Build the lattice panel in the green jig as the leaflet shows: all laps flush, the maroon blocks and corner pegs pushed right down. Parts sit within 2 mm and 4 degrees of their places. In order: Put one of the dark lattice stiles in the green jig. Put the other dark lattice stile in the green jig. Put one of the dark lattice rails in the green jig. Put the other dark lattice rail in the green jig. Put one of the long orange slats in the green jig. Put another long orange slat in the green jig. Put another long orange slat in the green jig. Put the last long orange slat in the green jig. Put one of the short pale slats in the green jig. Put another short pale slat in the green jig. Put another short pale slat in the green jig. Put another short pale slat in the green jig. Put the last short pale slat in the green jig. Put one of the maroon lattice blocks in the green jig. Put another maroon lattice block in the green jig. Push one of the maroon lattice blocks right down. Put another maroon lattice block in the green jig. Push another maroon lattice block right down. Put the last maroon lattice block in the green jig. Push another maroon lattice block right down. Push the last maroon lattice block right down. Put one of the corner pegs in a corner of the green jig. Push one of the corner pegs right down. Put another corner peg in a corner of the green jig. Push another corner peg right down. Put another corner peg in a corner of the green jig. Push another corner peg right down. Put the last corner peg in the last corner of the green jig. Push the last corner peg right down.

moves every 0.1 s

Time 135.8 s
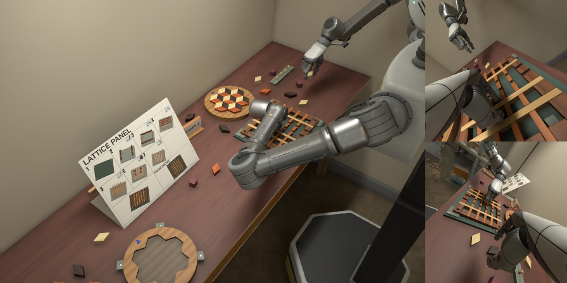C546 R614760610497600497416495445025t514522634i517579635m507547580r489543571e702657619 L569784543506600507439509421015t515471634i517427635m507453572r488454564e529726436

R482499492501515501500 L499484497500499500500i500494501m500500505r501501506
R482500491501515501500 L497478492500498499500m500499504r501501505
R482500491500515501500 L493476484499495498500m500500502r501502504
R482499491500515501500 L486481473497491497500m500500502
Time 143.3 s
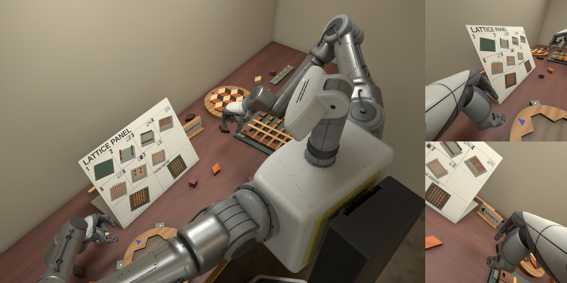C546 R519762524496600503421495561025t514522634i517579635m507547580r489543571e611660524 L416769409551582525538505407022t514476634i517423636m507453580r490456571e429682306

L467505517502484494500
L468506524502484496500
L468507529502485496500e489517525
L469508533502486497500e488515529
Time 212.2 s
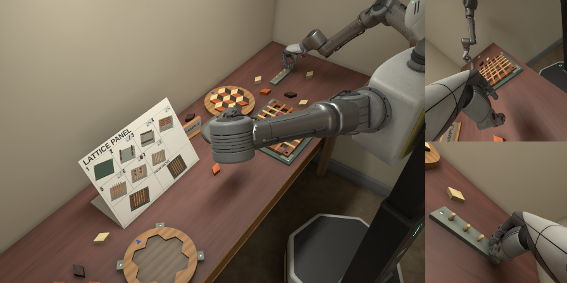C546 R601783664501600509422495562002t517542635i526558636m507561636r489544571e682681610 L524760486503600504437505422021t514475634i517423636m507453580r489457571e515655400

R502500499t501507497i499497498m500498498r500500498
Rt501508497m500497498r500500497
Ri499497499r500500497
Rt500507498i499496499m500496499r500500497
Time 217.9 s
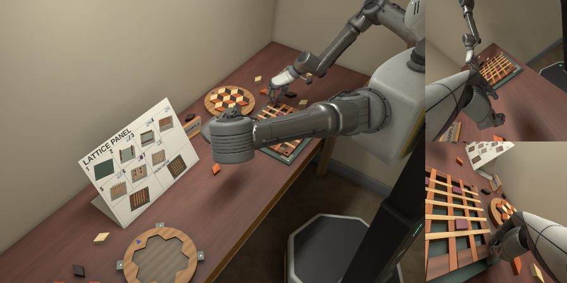C546 R575781592494600508401495488000t517543634i526557635m507561635r489545562e671679608 L524760486503600504438505422021t514475634i517423636m507453580r489457571e515655400

Rt500499500i500501500m500501500
hold
Rt500499500i500501500m500501500
Rt500499500i500501500m500501500
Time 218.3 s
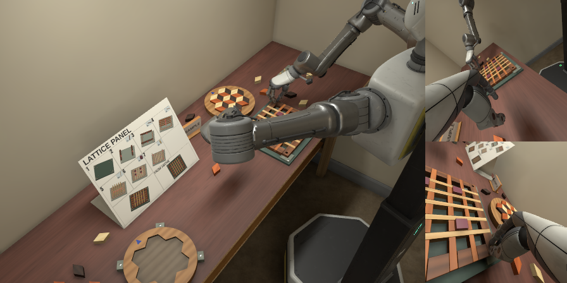C546 R575781592494600508401495488003t517541634i526559635m507563636r489545562e671679608 L524760486503600504438505422021t514475634i517423636m507453580r489457571e515655400

R501498500t500497500i500503500m500503500
Rt499493500i500509500m500507500r500499503
R501497500t498490500i500512500m500510500r500499505
R501490499t499491500r500499506
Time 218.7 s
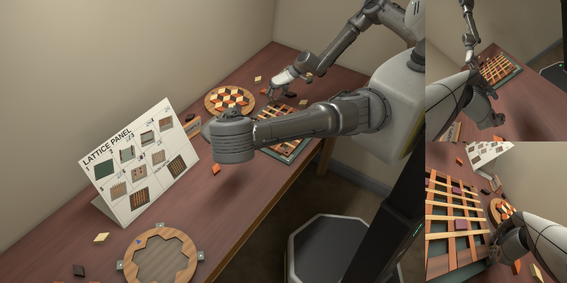C546 R575780592494600507401495488020t516534634i526569635m507571635r489544566e671678608 L524760486503600504438505422021t514475634i517423636m507453580r489457571e515655400

R500484499m500503500r500499505
R490488498m500499500r500499504
R482496497
R486504498
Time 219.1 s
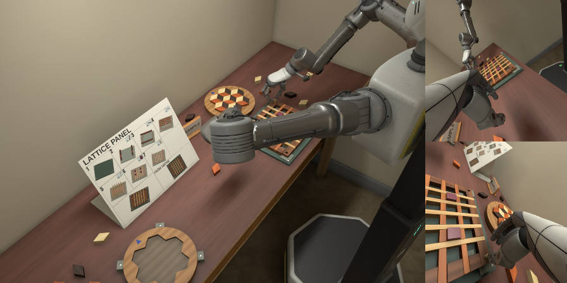C546 R570776591494600507401495488025t515530634i526571635m507571635r489543571e667674607 L524760486503600504438505422021t514475634i517423636m507453580r489457571e515655400

R496508499e490505497
R501506500e494504498
R503504501e500507500
R504499507499501500500
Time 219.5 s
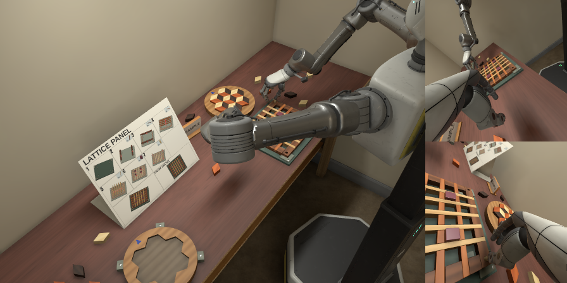C546 R570777591495600507401496488024t515531634i526571635m507571635r489543571e664675607 L524760486503600504437505422021t514475634i517423636m507453580r489457571e514654400

R505494515500502500500
R507491528500504501500
R512492539500506501500
R515495547500507501500
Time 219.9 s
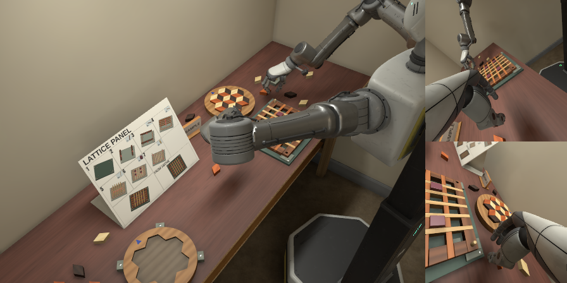C546 R573775605495600508400495495025t515530634i526571635m507571635r489543571e669673608 L524760486503600504437505422021t514475634i517423636m507453580r489457571e515655400

R516497552500508500500
R516499554500508500500
R515500553501508500500
R515502550501508500500
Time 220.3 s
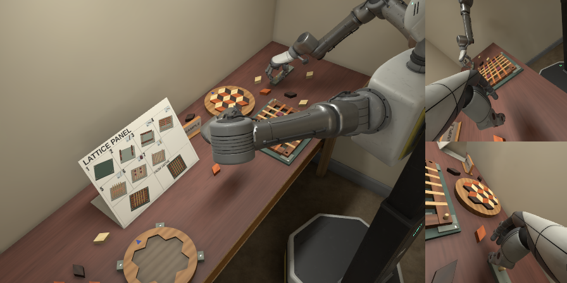C546 R579775628496600508400495507025t515530634i526571635m507571635r489543571e675673609 L524760486503600504438505422021t514475634i517423636m507453580r489457571e515655400

R513504544501507500500
R510507531501505500500
R506509519501504500500
R504506508
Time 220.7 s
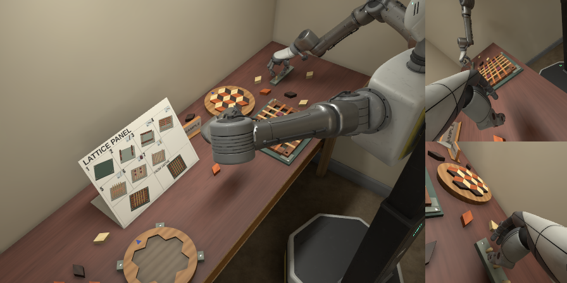C546 R583778641497600509401496514025t515530634i526571635m507571635r489543571e675677609 L524760486503600504438505422021t514475634i517423636m507453580r489457571e515655400

R502501502
hold
hold
R501503499500500501500t500502500i500498500m500498500
R501507499t501505500i500495500m500495500
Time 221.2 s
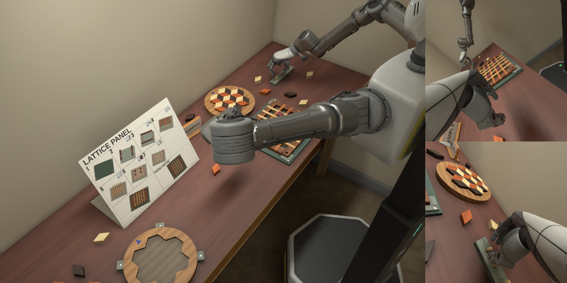C546 R583779641496600509401495515025t515530634i526571635m507571635r489543571e676678609 L524760486503600504437505422021t514475634i517423636m507453580r489457571e515655400

R501509500t501505500m500495500
R501508500t501505500i500495500m500495500
R501506500t501504500i500495500m500495500
R502504499t501504500i500495500m500495500
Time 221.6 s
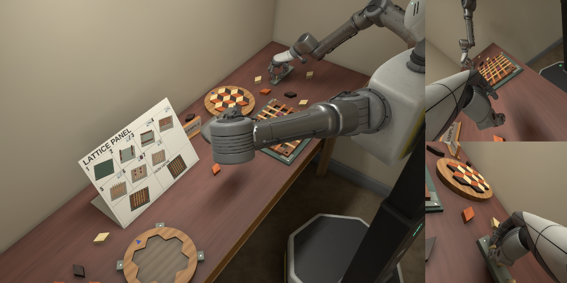C546 R582783641496600509401495515012t516536634i526565636m507564636r489543571e675682609 L524760486503600504437505422021t514475634i517423636m507453580r489457571e515655400

Rt501504500i500494500m500494500
R501500500t501504500i499494500m500494500
R501499500t501504500i499494500m500494500
Rt500501500i499497500m500499500
